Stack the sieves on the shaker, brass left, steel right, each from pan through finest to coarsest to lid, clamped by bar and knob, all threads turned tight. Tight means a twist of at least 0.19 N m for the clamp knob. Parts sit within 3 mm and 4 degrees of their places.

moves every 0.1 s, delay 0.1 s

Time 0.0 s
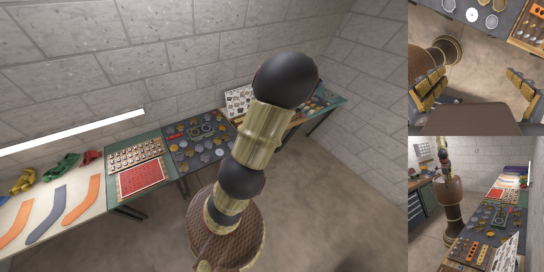C552 R581665384500600500565500576132e538538308

R500498498
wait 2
Re500505499
Re499508498
R500498498e498510497
Re498511496
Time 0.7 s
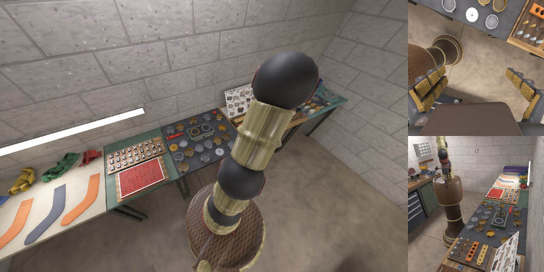C552 R581663384500600500565500576132e537537307

Re498513496
Re497514495
Re497516495
Re497517495
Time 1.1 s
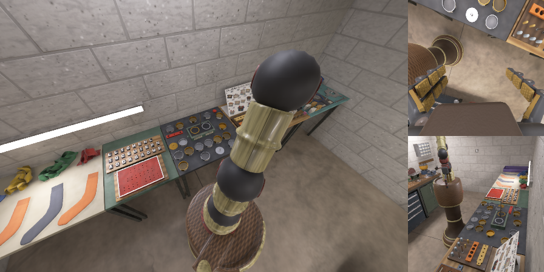C552 R581657384500600500565500576132e536536304

Re497517495
Re497517495
Re498517495
Re498517496
